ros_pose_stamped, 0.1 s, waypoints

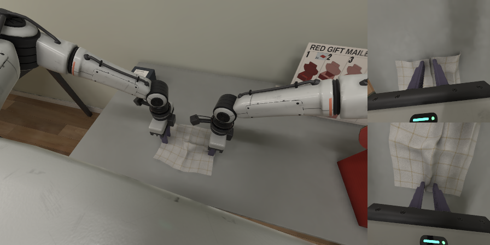R 419 -8 13, 0 0 -100, 100 6 0, 25. L 413 191 13, 0 0 -100, 100 6 0, 25. Base. Head 18 55. Camera 138 22 574, 55 18 -82, 31 -95 0
right_pose: {position: {x: 0.4189, y: -0.0083, z: 0.0133}, orientation: {x: -0.686, y: -0.727, z: -0.001, w: 0.001}}
right_gripper: {position: 0.0251}
left_pose: {position: {x: 0.4127, y: 0.1910, z: 0.0133}, orientation: {x: 0.686, y: 0.728, z: 0.000, w: 0.000}}
left_gripper: {position: 0.0250}
base: {forward: 0.0000, left: 0.0000, turn_left: 0.000}
head: {pan: 0.314, tilt: 0.960}

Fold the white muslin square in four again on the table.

right_pose: {position: {x: 0.4194, y: -0.0088, z: 0.0103}, orientation: {x: -0.686, y: -0.728, z: 0.000, w: 0.000}}
right_gripper: {position: 0.0181}
left_pose: {position: {x: 0.4141, y: 0.1913, z: 0.0113}, orientation: {x: 0.687, y: 0.727, z: -0.001, w: 0.000}}
left_gripper: {position: 0.0171}
base: {forward: -0.0001, left: 0.0000, turn_left: 0.000}
